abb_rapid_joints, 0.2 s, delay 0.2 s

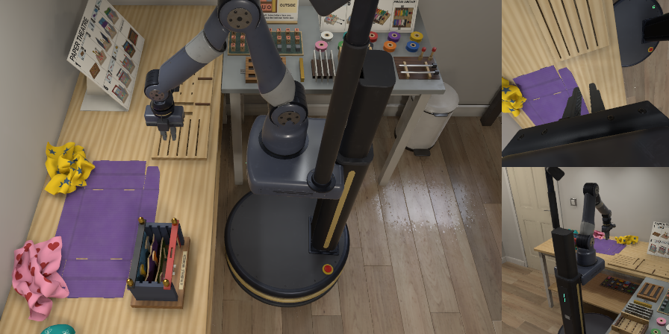R joints -7 26 106 1 47 -87, 425 46 203, 1 1 -100, -100 -5 -1, 18. Torso joints 579. Base. Camera 104 876 1293, 4 -56 -83, -100 -7 0
MoveAbsJ [-6.7,26.3,105.7,0.9,47.1,-87.0], vmax, fine, tool0;
g_MoveTo 18.0;
Set_torso [579.4];
Set_base [0.0,0.0,0.0];

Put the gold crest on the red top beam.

MoveAbsJ [11.1,31.2,101.9,0.6,46.1,-104.6], vmax, fine, tool0;
Set_base [0.1,-0.2,0.0];
